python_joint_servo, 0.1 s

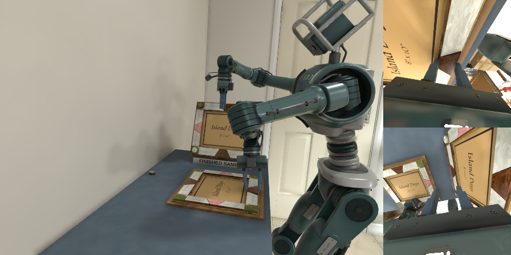R joints 99 40 -82 99 -81 103 61, 458 -167 308, 0 0 -100, -1 -100 0, 44. L joints 75 28 -110 118 -107 87 4, 284 125 31, -11 25 -96, -99 0 12, 39. Torso joints 429. Base. Camera 278 1117 430, 25 -95 -18, -97 -26 4
right.servo_j([1.728, 0.692, -1.427, 1.724, -1.409, 1.793, 1.065])
right.gripper.move(0.044)
left.servo_j([1.312, 0.490, -1.922, 2.063, -1.872, 1.522, 0.069])
left.gripper.move(0.039)
torso.move(0.429)
base.move(0.000, 0.000, 0.000)

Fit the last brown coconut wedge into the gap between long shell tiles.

right.servo_j([1.728, 0.692, -1.427, 1.723, -1.409, 1.792, 1.064])
left.servo_j([1.310, 0.482, -1.946, 2.105, -1.957, 1.530, 0.146])
left.gripper.move(0.030)
